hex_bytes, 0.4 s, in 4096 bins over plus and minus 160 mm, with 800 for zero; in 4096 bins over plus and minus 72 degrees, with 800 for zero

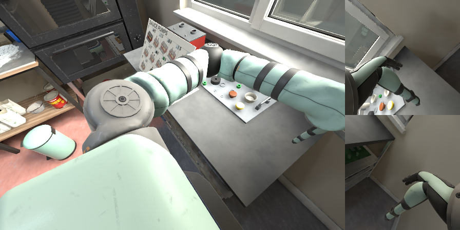R 467 462 -110, -1 100 0, 85 1 53, 81, tips 13 -10 103, 18 89 104, 3 90 105. L 358 379 182, -1 100 0, -85 -1 -53, 81, tips 13 10 103, 18 -89 104, 3 -89 105. Base. Head 58 52. Camera 562, -7 82 57, 100 9 0

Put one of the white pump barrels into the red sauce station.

8057FC9CA8008008000008008008008008008008008008007FD8019C7800800800000800800800800800800800800800800800800800800
